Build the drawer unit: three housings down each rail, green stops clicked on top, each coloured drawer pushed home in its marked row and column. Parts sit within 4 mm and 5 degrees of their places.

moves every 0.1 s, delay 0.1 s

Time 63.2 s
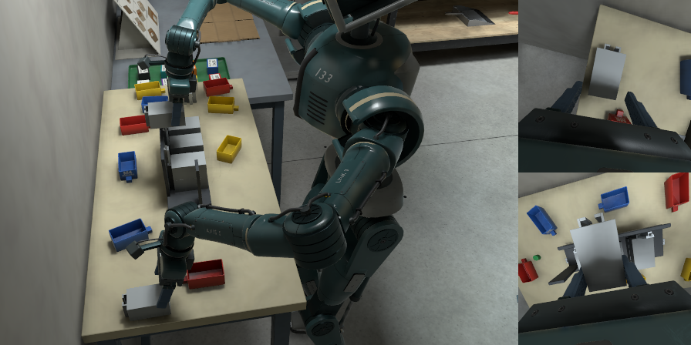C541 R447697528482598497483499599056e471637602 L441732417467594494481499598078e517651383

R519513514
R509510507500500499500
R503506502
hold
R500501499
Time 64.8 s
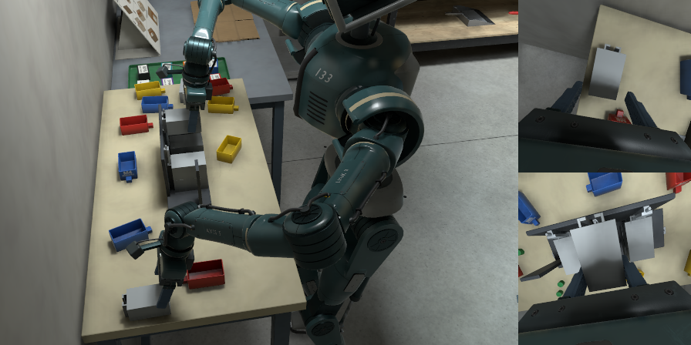C541 R451705531483598497483500599056e472641605 L441732417467594494481500598078e517651383

hold
hold
hold
R500503500 L498505500
R500508500 L496511499500499500500
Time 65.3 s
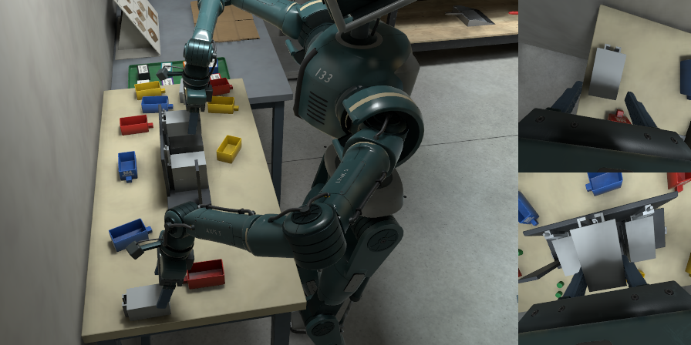C541 R451706531483598497483500599056e472641605 L441732417467594494481500598078e517651384

R500515500 L496516499
R500519500 L497520500
R500518500 L499520500
R500514500 L500519500
R500508500 L500513500
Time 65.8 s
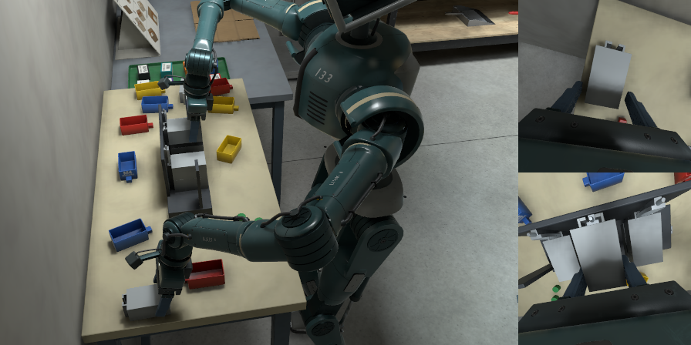C541 R451715531483598498483500599056e471645605 L439742417467594493480500598078e514656386

R500504500 L500509500
hold
R500501500
hold
R500501500500500500513 L500500500500500500470
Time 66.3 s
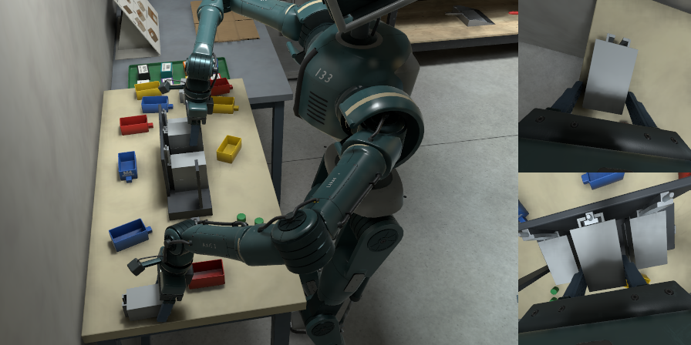C541 R451716531483598497483500599056e471646604 L439745417467594494480500598078e513657386

hold
hold
hold
hold
hold
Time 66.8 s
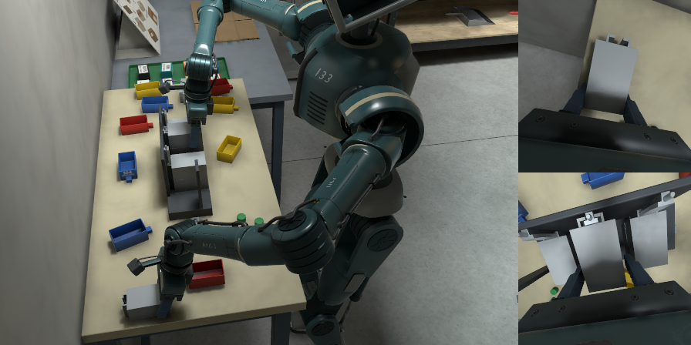C541 R451716531483598497483500599069e471646604 L439745417467594494480500598056e513657386

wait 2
R501496501 L500495500500500500490
R503489501 L500488500
R507474501500498500500 L500472503
R510460503500496499500 L501458508
R507453508501490497500e512479512 L503452520e502478500
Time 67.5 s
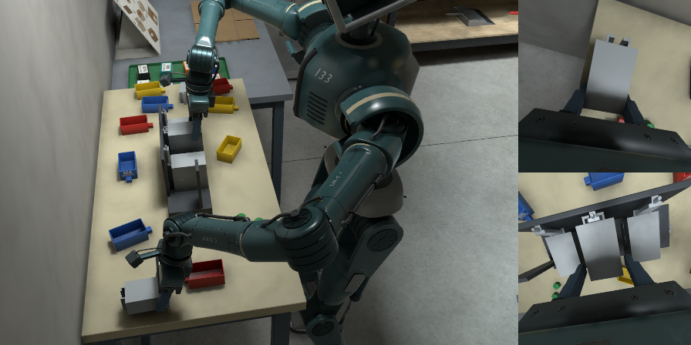C541 R453706531483599497481500598069e473642607 L440734419467594494480500598056e515652384

R502455516501484495500e516482516 L505453533e496477504
R496474533502481494500 L506458543e488479510
R492498549503479494500 L507465549500500500500
R490513557503478494500 L508470553
R490518557504478494500 L509474555500501500500
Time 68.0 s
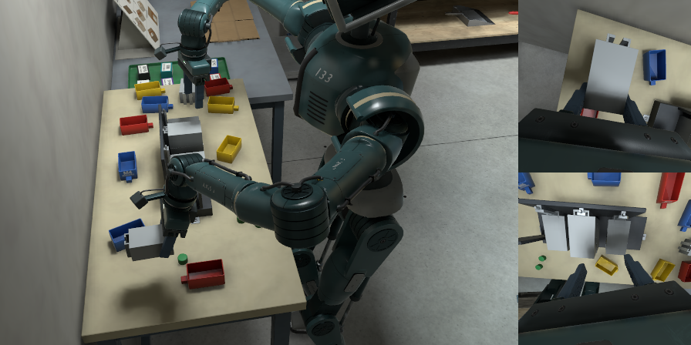C541 R451696551495600496448500585069e485642621 L444713442467594494480500598056e509642390

R490520556505478495500 L508476555e474484527
R490521555505478495500 L509478556e473483531
R490522555505478496500 L509479557e474484533
R489522555506478496500 L509480557500501501500e475484537
R489522556506477496500 L509480557
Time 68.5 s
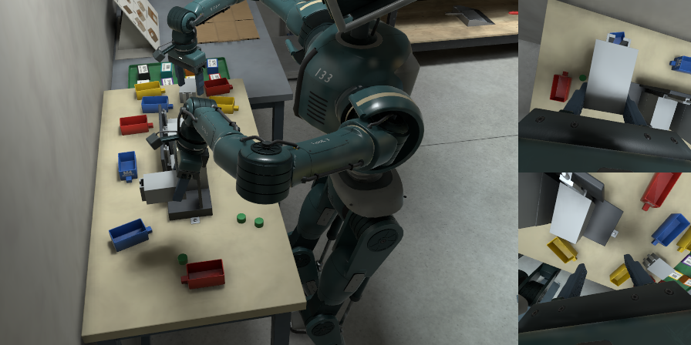C541 R446708580504600505419500558069e497649630 L449701472466594494481500598056e495633407

R489522556506477497500 L509481558
R489522556507478498500 L508484558
R489523556507478498500 L509487558e483490549
R488523555507477499500 L509495554501501501500e487493547
R488522554507478499500 L508503548
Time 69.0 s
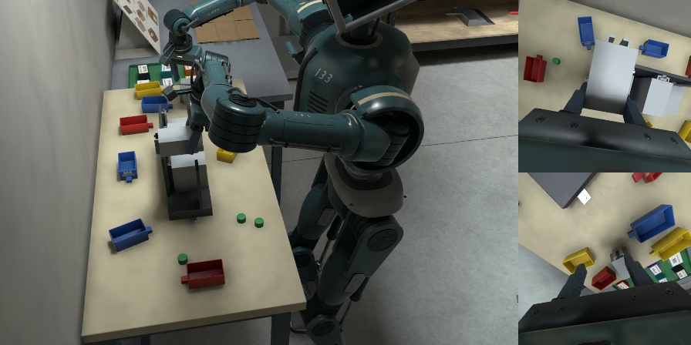C541 R440720611504598518402500521069e504653634 L454694502466594494482500598056e485628433

R490522550506481499500 L505512531
R490520542505485500500 L502517515
R493519529503490501500 L501514504
R496517517502495501500 L500507500
R498511508
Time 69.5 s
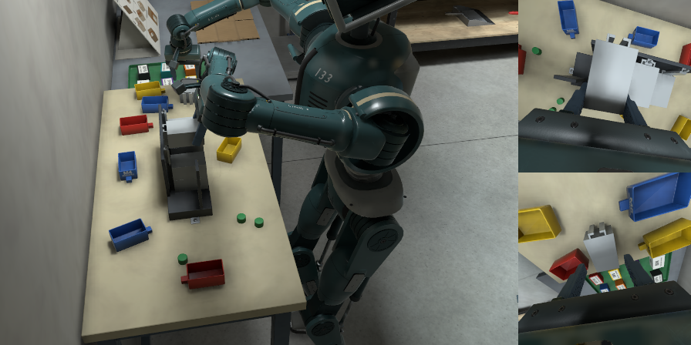C541 R436731630500597526400500497069e506655635 L456700511466594495482499598056e482631441

R499506501500499500500
L500500500
hold
R500500500
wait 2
L500502499
L499504499500501499500
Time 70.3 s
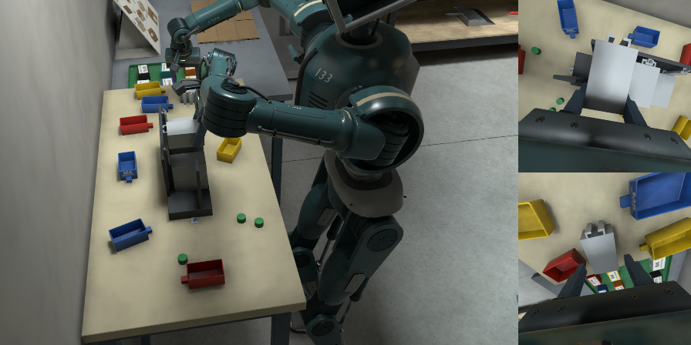C541 R436732631499597526400500497069e505655635 L456700511466594495482499598056e482632441

L499506499
L500507500
L500507500
L500507500
L500506500
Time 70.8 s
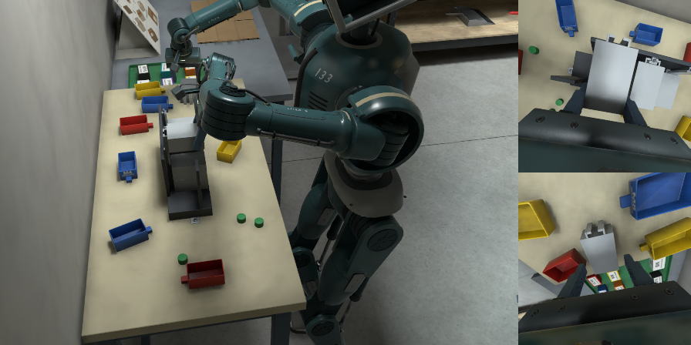C541 R436732631499597526400500497069e505655635 L455704511466594495483499599056e482634441

L500506500
L500504500
L500502500
hold
hold
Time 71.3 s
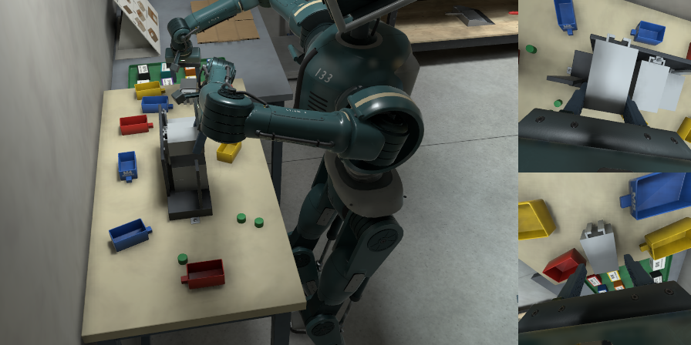C541 R436732631499597526400500497069e505655635 L455706511466594495483499599056e481635441

R501505499 L500503500
R502511499500501500500e497499500 L500508500
R503517499e496499499 L500514500
R501519500 L501518500
R501521500 L501518500
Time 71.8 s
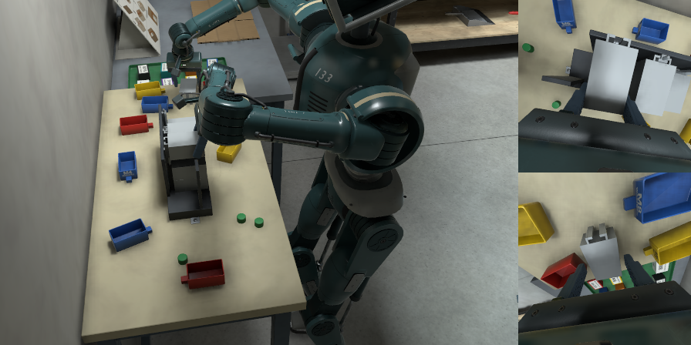C541 R437740630500597526400500498069e503656634 L456712511466594495483499599056e481638442

R501519500 L500515500
R501514500 L500510500
R500509499 L500504500
hold
hold
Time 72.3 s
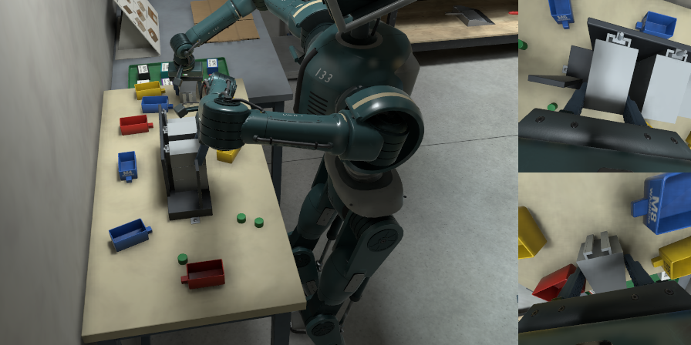C541 R437745630500597526400500497069e501657633 L455716511466594495483499599056e480640443

L500501500
R500500500500500500480 L500501500500500500513
hold
hold
hold
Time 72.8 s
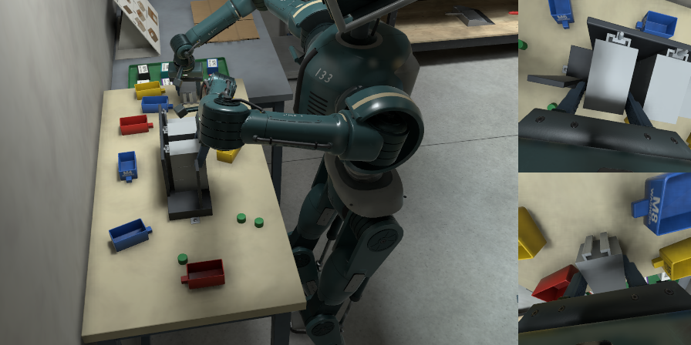C541 R437745630500597526400500497056e501657633 L455716511466594495483499599069e480640443

hold
hold
R500500500500500500490
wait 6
R499495500 L501496500e501494501
R500489499 L503489501
R500476494500502500500 L507475502500499500500
R501465486500506500500 L509461501500498500478
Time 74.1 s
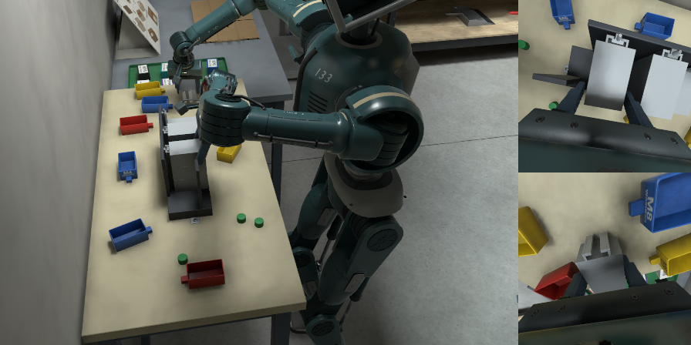C541 R437738628500597526400500500055e503656634 L457708511466594495482499598068e481637443

R502460472500513500500 L507452495500495500500
R504462460500520500500 L502453487500491500500
R504465453500525500500 L497476469500489500500e510484476
R504468451500527500500e479490488 L494502452500488500500
R504469449500528500500e477488486 L493518444499488499500
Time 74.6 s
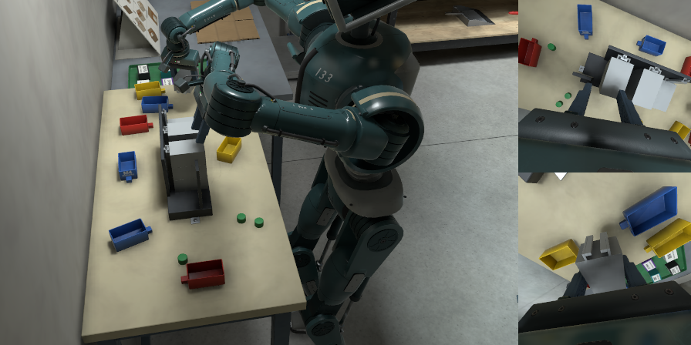C541 R439721609508597524406499535055e498652631 L457695499467594490467499595047e486628432

R504470449500529500500e476488484 L493523446499488499500
R504472450499529499500 L494527448500488500500
R504472450499528500500 L494528449500488500500
R504472448500529500500 L494530449499488500500
R504473447500529500500 L494533450499488500500
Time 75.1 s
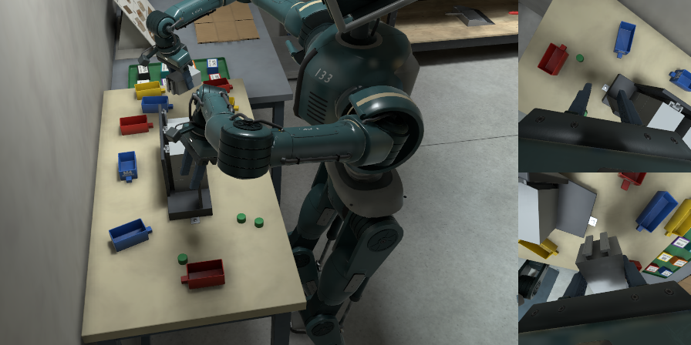C541 R441705581519597517437499577055e486646622 L453709471471594482447500585047e491635412

R503475448500528500500 L495535454500488500500
R503478448499528500500e480486476 L495537458500488500500e510518480
R503485449499525500500 L497539466499490500500e505518488
R503494454500520500500 L498539475499492500500e502518493
R502506469500513500500 L499533486500495500500
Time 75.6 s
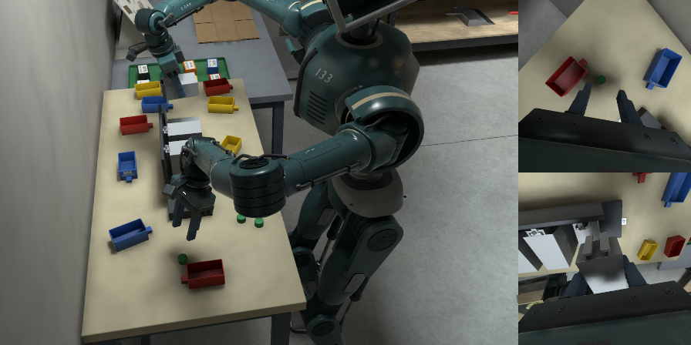C541 R443696552525597506480499598055e475640609 L451732450476594476431500572047e495646403

R501514485499507500500 L499525494
R500513496 L500514499500499501500
R500507500 L500507500
R500502500 L500502501500500500500
hold
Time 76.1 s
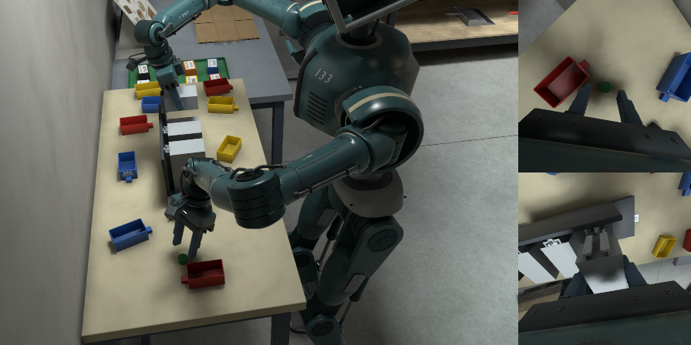C541 R443700550525597504484500599055e474642608 L451737449476594476429500571047e495650403

hold
hold
R500502501
R500505501501500499500
R500507501
R500506500
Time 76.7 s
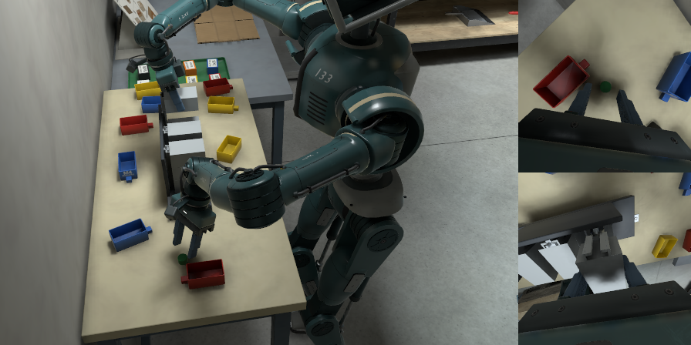C541 R443702550526596505484499599055e473643607 L451737449476594476430500571047e495650403

R500506500
R500507500
R500507500
R500506500
R500504500
